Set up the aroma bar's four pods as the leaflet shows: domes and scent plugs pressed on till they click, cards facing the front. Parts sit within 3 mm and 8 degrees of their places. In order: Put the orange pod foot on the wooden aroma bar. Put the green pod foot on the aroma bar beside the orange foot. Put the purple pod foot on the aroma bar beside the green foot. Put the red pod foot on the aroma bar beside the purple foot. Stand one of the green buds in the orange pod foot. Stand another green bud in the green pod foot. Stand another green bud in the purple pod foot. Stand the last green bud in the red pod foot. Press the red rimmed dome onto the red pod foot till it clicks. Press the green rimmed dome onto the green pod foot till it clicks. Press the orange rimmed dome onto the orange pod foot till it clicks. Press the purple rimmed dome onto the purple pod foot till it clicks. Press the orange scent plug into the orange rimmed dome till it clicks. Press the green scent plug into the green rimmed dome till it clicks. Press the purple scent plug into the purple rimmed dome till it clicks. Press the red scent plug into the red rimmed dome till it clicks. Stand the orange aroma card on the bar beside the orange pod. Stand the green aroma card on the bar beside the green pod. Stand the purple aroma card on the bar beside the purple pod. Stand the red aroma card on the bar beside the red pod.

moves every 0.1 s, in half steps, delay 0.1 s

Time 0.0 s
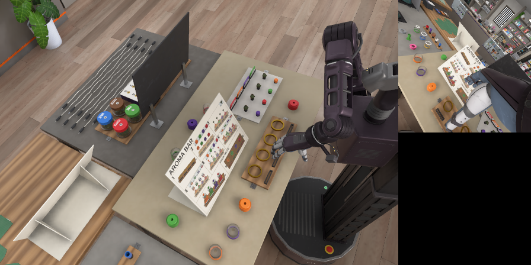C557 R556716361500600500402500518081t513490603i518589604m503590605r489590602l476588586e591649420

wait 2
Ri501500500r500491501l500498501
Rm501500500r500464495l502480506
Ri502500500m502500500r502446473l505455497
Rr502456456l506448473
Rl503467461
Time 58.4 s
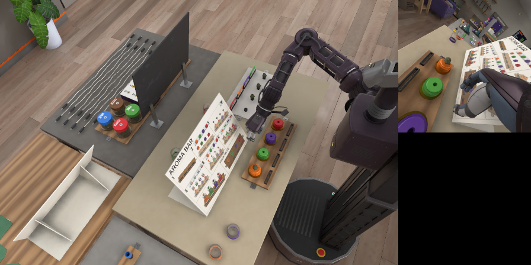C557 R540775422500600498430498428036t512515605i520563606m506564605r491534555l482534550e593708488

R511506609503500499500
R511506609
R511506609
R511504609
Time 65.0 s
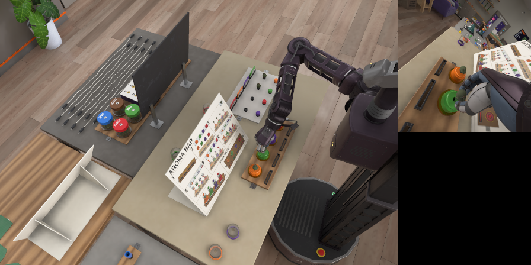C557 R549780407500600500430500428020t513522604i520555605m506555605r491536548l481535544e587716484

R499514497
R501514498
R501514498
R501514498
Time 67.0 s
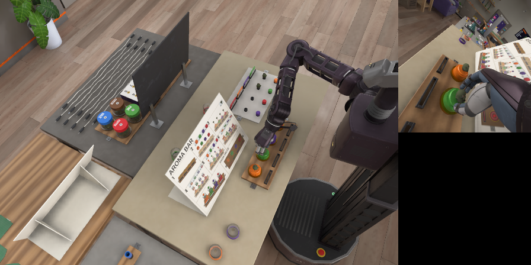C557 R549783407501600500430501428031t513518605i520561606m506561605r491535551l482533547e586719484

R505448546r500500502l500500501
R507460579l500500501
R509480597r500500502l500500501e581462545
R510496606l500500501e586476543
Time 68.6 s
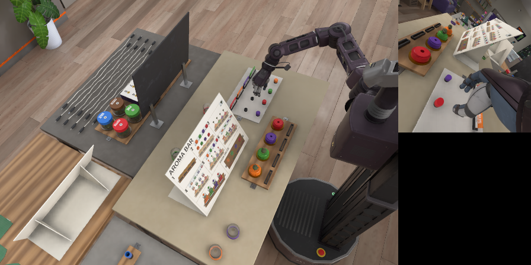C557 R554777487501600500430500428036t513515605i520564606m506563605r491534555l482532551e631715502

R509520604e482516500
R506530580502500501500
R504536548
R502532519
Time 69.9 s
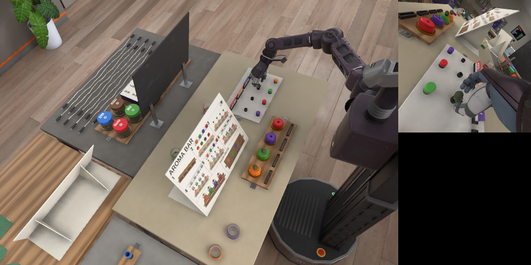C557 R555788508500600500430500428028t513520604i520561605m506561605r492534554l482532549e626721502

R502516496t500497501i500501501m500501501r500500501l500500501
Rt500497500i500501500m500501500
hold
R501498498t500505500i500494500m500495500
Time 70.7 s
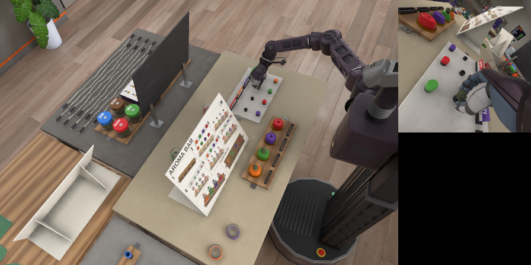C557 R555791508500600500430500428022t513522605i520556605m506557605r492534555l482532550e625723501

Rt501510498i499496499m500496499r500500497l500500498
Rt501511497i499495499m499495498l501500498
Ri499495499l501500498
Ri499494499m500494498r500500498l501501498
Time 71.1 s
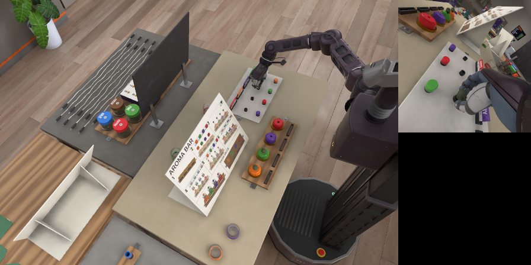C557 R555791508500600500430500428020t513524604i520556605m505557605r492534553l482532548e625723501

Rt500509498r500500498
Rr500500498l500500498
hold
R501486498r500500498l500500498
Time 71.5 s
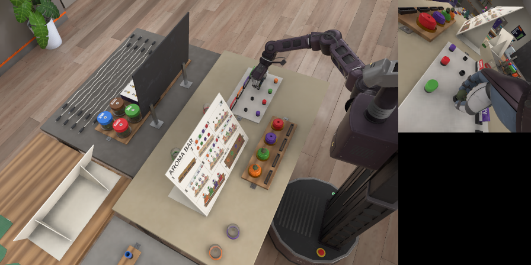C557 R555791508500600500430500428020t513523604i520555605m506556605r492534551l482533546e625723501

R500462496
R500444476
R502442439r500501498l500501499e531466506
R505454410
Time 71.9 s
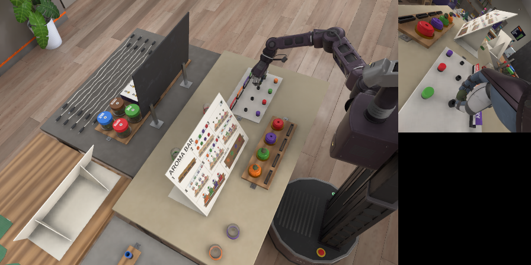C557 R555783505500600500430500428020t513523604i520555605m506556605r492534549l482533544e628720502

R506470394
R505484387
R504488385e507486499
R504490383r500501499l500501499e498484499
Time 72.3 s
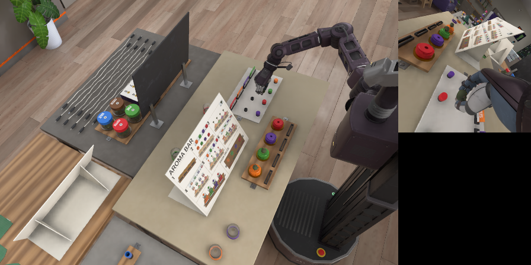C557 R556778483500600501430501429020t513523604i520555605m506556605r492535548l482534544e634716502

R504488383e487482499
R506490384
R505488385
R505490385
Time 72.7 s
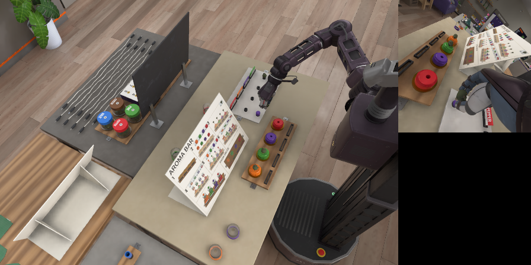C557 R558776460500600501430501428020t512523604i520555605m506556605r492536547l482535543e631712502

R504490385
R504494385e433484488
R505504387e419494480
R503518409
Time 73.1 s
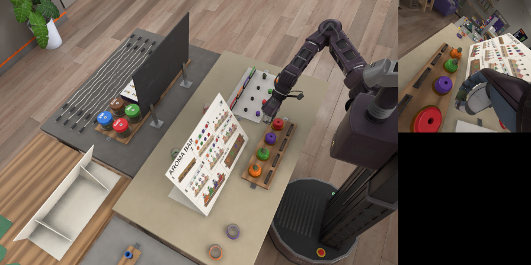C557 R559774437500600501430501428020t512523604i520555605m506556605r492536547l482535543e619709500

R502532444
R503532475
R502518492
hold
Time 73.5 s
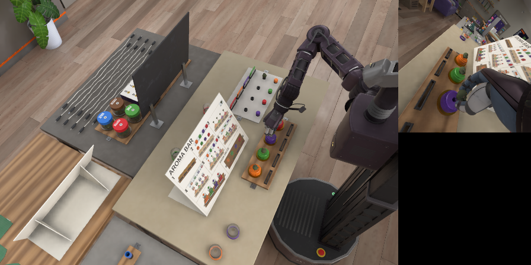C557 R560780427500600500430500428020t512523604i520555605m506556605r492536547l482535543e609713497

hold
hold
R501502498
hold
R501500498
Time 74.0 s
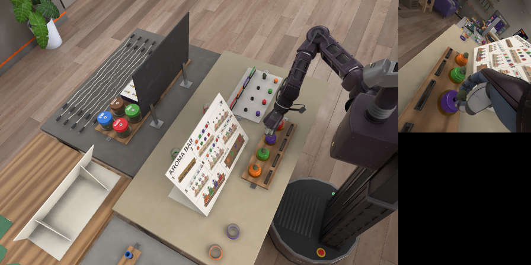C557 R560780427500600500430500428020t512523604i520555605m506556605r492536547l482535543e608713497

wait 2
R499504497499500497500
R499510497500500496500
R499512497
R501514498
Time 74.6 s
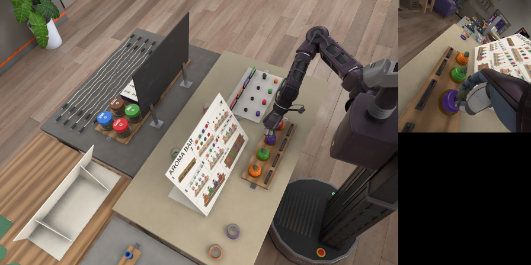C557 R560782427502600500430501428020t512523604i520555605m506556605r492536547l482535543e608714497

R501514498
R501512498
R501508498
hold
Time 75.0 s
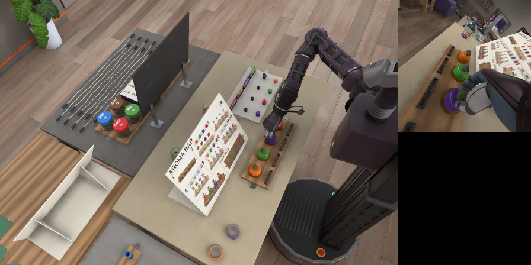C557 R560784427502600500430502428020t512523604i520555605m506556605r492536547l482535543e607716497

hold
hold
Rt500505499i500498499m500498499
Rt500499500i500499500m500499500
Rt500498500i500502500m500502500
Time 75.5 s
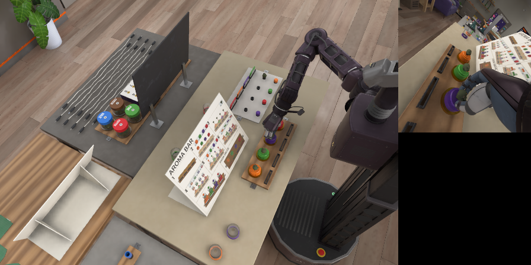C557 R560784427502600500430502428021t512523604i520555605m506556605r492536547l482535543e607716497

Rt500496500i500504500m500504500
Rt500496500i500505500m500505500
Ri500504500m500503500r500500501l500500501
Rr500500503l500499503
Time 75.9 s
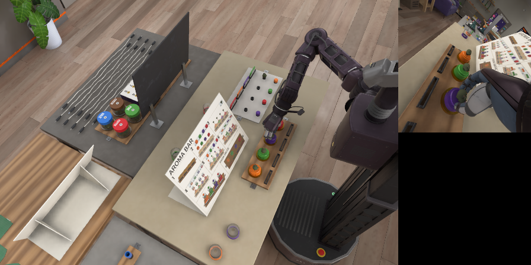C557 R560784427502600500430502428029t512519605i520560605m506561605r492536547l482535543e607716497

Rr500499503l500499502
R499486497r500498506l501498504
R499466497r500499504l500500503
R502450514t500497500i500503500m500503500
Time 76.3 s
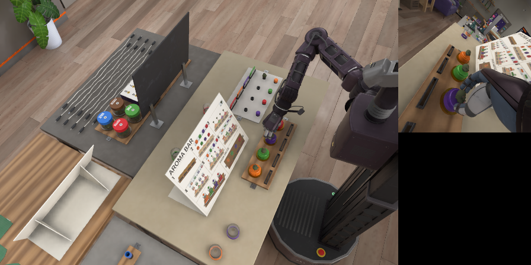C557 R560783427502600500430501428031t512518605i520561605m506561605r492534552l482533546e607715497

R506446545r500500502l500500501
R506458576r500500502l501499502
R506480596
R509498604l500500501
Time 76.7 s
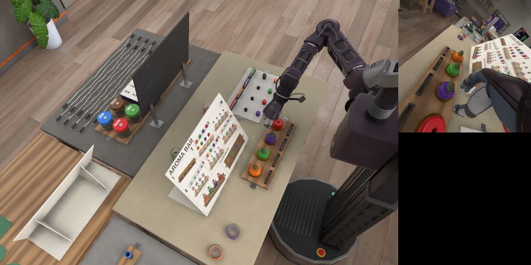C557 R560773438502600500430501428036t512515605i520564605m506564605r492534555l482533549e617708499

R508506605l500500501
R508506605
R507504607502498501500e554514503
R508504605
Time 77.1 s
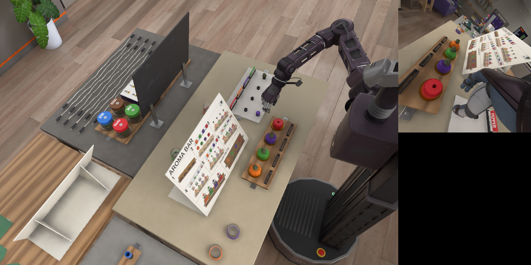C557 R562774460502600500430501429037t512515605i520564605m506564605r492534555l482533550e633711502

R508504605
R508506605
R507506607502500501500
R507506607
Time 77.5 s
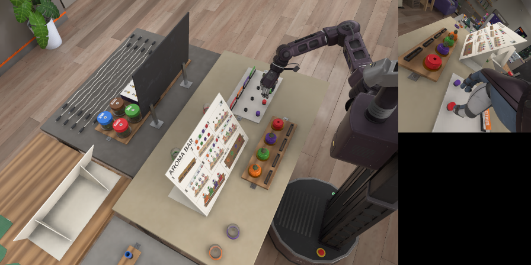C557 R563775483501600500431501428037t512515605i520564605m506564605r492534555l482533550e640713502

R508504605
R508504605e480502500
R506506605502500501500e469500501
R506510605
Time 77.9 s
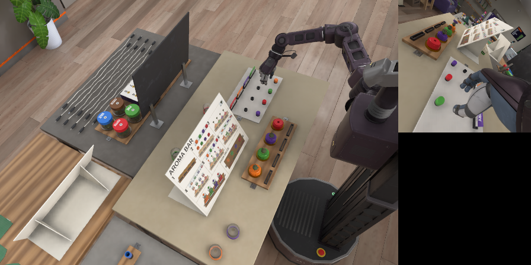C557 R564776505501600500430500428037t512515605i520564605m506564605r492534555l482533550e639715502

R508520601
R506530580
R503538546
R500532518
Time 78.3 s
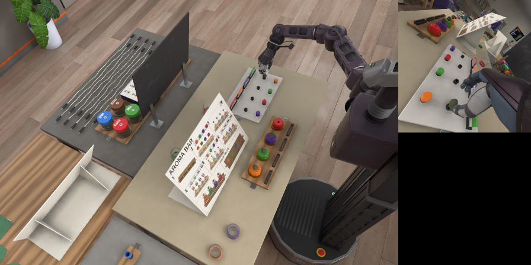C557 R565781524500600499430499428037t512515605i520564605m506564605r492534555l482533550e629719502

R501518503
hold
hold
hold
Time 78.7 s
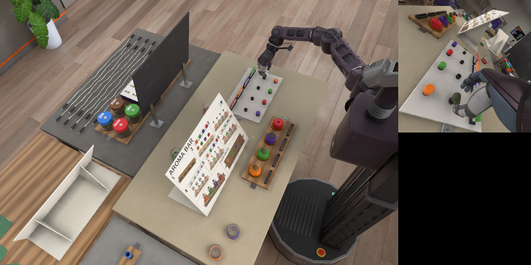C557 R565785525500600500431500428037t512515605i520564605m506564605r492534555l482533550e626721502

hold
R499512497t501503500i500498500m500499500
R499524497t501508499i500496499m500496499r500500499l500500499
R499528497t500503500i500498500m500499500r499500500l501500500
R500524496t500506499i500497499m500497499r500500499l500500499
